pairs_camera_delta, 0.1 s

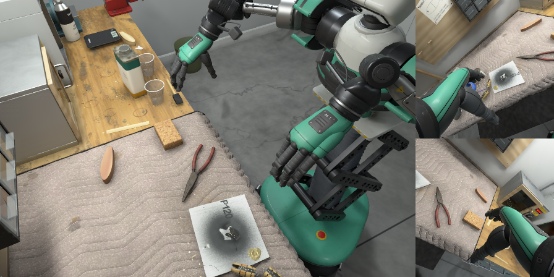R -35 -171 922, 6 68 73, -90 35 -25, 96, tips 15 -12 123, 21 106 124, 4 106 125, -13 107 122, -28 104 102. L 188 47 633, 5 68 73, 90 -35 26, 96, tips 15 12 123, 21 -106 124, 4 -106 125, -13 -107 122, -28 -104 102. Camera 754, -5 -68 -73

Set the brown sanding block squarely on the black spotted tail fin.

R: position x=-37 y=+30 z=+11 rotation rx=-0.3 ry=-0.6 rz=-0.1 thumb thumb_x=+0 thumb_y=+0 thumb_z=+0 | L: position x=+30 y=+9 z=-11 rotation rx=+0.1 ry=+0.1 rz=+0.0
